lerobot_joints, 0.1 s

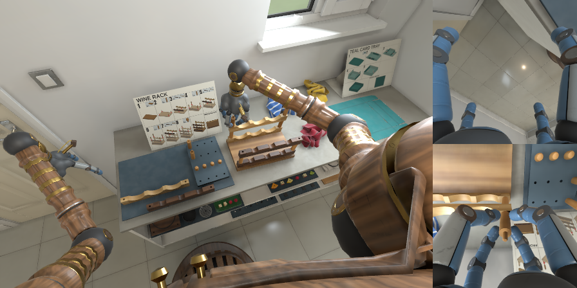R joints 55 58 -85 98 58 -98 -3, 680 -291 205, 0 0 -100, 74 68 0, 29, tips 0 -24 178, 25 0 178, 0 25 178, -24 0 178. L joints 17 22 8 91 -3 -113 64, 638 479 125, 0 0 -100, 0 -100 0, 195, tips 0 110 179, 110 0 179, 0 -110 179, -110 0 179. Torso joints 550. Base. Head -18 56. Camera 106 -22 942, 53 -17 -83, -30 -95 0
{"right_j1.pos": 54.6, "right_j2.pos": 57.9, "right_j3.pos": -85.3, "right_j4.pos": 98.2, "right_j5.pos": 58.1, "right_j6.pos": -98.0, "right_j7.pos": -2.7, "right_grip.pos": 15, "right_thumb_x.pos": 0.0, "right_thumb_y.pos": -24.3, "right_thumb_z.pos": 178.4, "right_index_x.pos": 24.9, "right_index_y.pos": -0.1, "right_index_z.pos": 178.2, "right_middle_x.pos": 0.2, "right_middle_y.pos": 24.6, "right_middle_z.pos": 178.3, "right_ring_x.pos": -24.1, "right_ring_y.pos": -0.1, "right_ring_z.pos": 177.8, "left_j1.pos": 17.3, "left_j2.pos": 22.1, "left_j3.pos": 8.0, "left_j4.pos": 90.8, "left_j5.pos": -3.2, "left_j6.pos": -112.6, "left_j7.pos": 64.0, "left_grip.pos": 100, "left_thumb_x.pos": 0.0, "left_thumb_y.pos": 109.8, "left_thumb_z.pos": 178.8, "left_index_x.pos": 109.7, "left_index_y.pos": 0.0, "left_index_z.pos": 178.8, "left_middle_x.pos": 0.0, "left_middle_y.pos": -109.7, "left_middle_z.pos": 178.8, "left_ring_x.pos": -109.8, "left_ring_y.pos": 0.0, "left_ring_z.pos": 178.8, "t1.pos": 549.6, "forward.pos": 0.0, "left.pos": 0.0, "turn_left.pos": 0.0, "pan.pos": -17.6, "tilt.pos": 56.1}

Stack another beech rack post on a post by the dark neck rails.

{"right_j1.pos": 54.2, "right_j2.pos": 59.1, "right_j3.pos": -83.5, "right_j4.pos": 99.5, "right_j5.pos": 59.6, "right_j6.pos": -100.2, "right_j7.pos": -1.9, "right_grip.pos": 15, "right_thumb_x.pos": 0.0, "right_thumb_y.pos": -24.7, "right_thumb_z.pos": 178.4, "right_index_x.pos": 24.8, "right_index_y.pos": -0.1, "right_index_z.pos": 179.1, "right_middle_x.pos": 0.2, "right_middle_y.pos": 25.3, "right_middle_z.pos": 178.4, "right_ring_x.pos": -24.8, "right_ring_y.pos": -0.1, "right_ring_z.pos": 178.8, "left_j1.pos": 17.3, "left_j2.pos": 22.1, "left_j3.pos": 8.0, "left_j4.pos": 90.8, "left_j5.pos": -3.2, "left_j6.pos": -112.6, "left_j7.pos": 64.0, "left_grip.pos": 100, "left_thumb_x.pos": 0.0, "left_thumb_y.pos": 109.8, "left_thumb_z.pos": 178.8, "left_index_x.pos": 109.7, "left_index_y.pos": 0.0, "left_index_z.pos": 178.9, "left_middle_x.pos": 0.0, "left_middle_y.pos": -109.7, "left_middle_z.pos": 178.8, "left_ring_x.pos": -109.8, "left_ring_y.pos": 0.0, "left_ring_z.pos": 178.8, "t1.pos": 549.6, "forward.pos": -0.1, "left.pos": 0.0, "turn_left.pos": 0.0, "pan.pos": -17.6, "tilt.pos": 56.1}
